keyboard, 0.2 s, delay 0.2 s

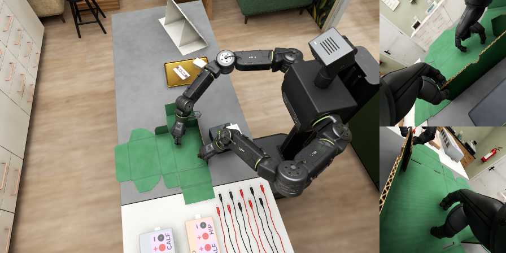R -95 1141 592, 0 100 0, -39 -1 -92, 48, tips 12 7 104, 20 69 105, 5 67 104, -8 34 54, -18 33 49. L 30 1087 471, 0 100 0, 98 0 18, 7, tips 12 -30 102, 19 -49 103, 5 -51 102, -9 -34 51, -18 -33 46. Base. Camera 1156, -4 86 50, 100 4 0

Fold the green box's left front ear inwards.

R> x1 L> a2 w2 x3 thumb 1 -4 -1 index 0 1 0 middle 0 1 -1
